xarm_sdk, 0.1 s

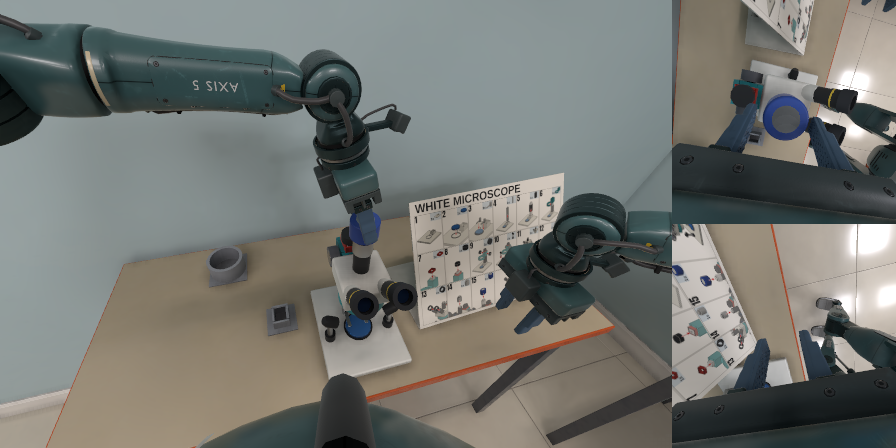R 371 -298 184, 0 1 -100, -96 -27 0, 37. L 446 -32 328, 7 -24 -97, -96 -27 0, 63. Base. Camera 114 2 615, 75 2 -66, 2 -100 0
right.set_servo_cartesian([371.0, -297.5, 184.1, -179.8, 0.7, -74.6])
right.set_gripper_position(283)
left.set_servo_cartesian([446.5, -32.2, 327.8, -180.0, -14.6, -74.6])
left.set_gripper_position(485)
base.move(0.0, 0.0, 0.0)

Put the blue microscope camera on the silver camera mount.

right.set_servo_cartesian([370.6, -297.4, 184.2, -179.8, 0.7, -74.6])
left.set_servo_cartesian([440.9, -8.4, 356.9, -179.9, -14.1, -74.6])
